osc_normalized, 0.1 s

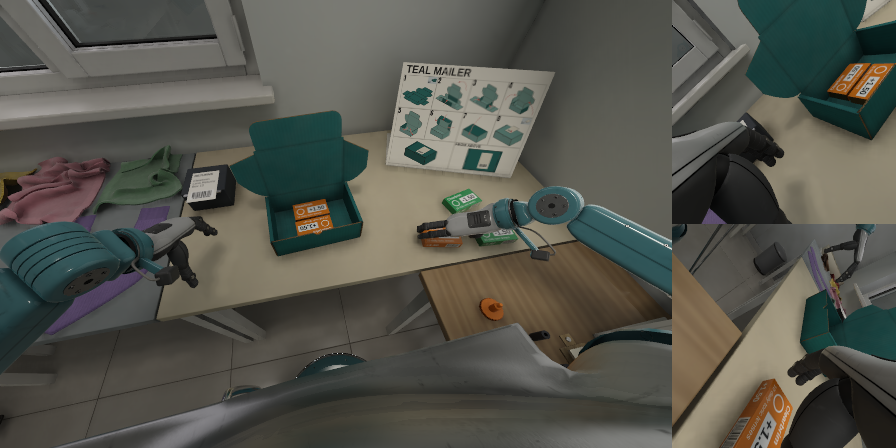R 386 -363 44, 33 -8 -94, 24 97 0, 96, tips 15 -19 120, 21 113 120, 4 114 121. L 418 213 116, -1 -5 -100, -98 20 0, 96, tips 16 12 123, 21 -106 124, 4 -106 125. Base. Head -13 56. Camera 149 -16 543, 55 -12 -83, -22 -98 0

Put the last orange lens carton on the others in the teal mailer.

[0.019, -0.002, -0.048, 0.000, 0.000, 0.000, -1.00, 0.000, 0.000, 0.000, 0.000, 0.000, 0.000, 0.000, 0.000, 0.000, 0.000, 0.000, 0.000, 0.000, 0.000, 0.000, -1.00, 0.000, 0.000, 0.000, 0.000, 0.000, 0.000, 0.000, 0.000, 0.000, 0.000, 0.000, 0.000, 0.000, 0.000]
